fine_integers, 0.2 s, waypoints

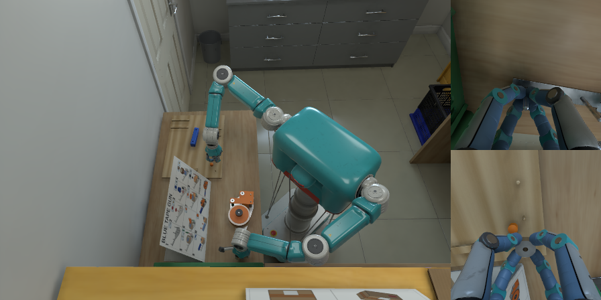R 301 -431 81, -1 0 -100, 11 99 0, 19, tips 0 -16 123, 15 0 123, 0 16 123, -17 0 123. L 523 21 25, 0 0 -100, 20 -98 0, 1, tips 0 8 123, 8 0 123, 0 -6 123, -6 0 123. Camera 773 310 1476, -33 -44 -83, -75 66 -5
30051,-43122,8149,-1800,-31269,-25,1873,0,-1583,12262,1533,0,12259,0,1631,12282,-1697,0,12261,52301,2136,2478,-31238,-3109,-16,64,0,805,12278,818,0,12316,0,-599,12279,-602,0,12291

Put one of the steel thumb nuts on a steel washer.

31513,-39259,8717,4063,-31046,1,372,0,-294,11550,-257,0,11270,0,-274,11273,200,0,11226,52320,2140,2488,-31240,-3115,-10,3,0,-310,11682,-694,-500,11397,-300,629,11558,511,-300,11598
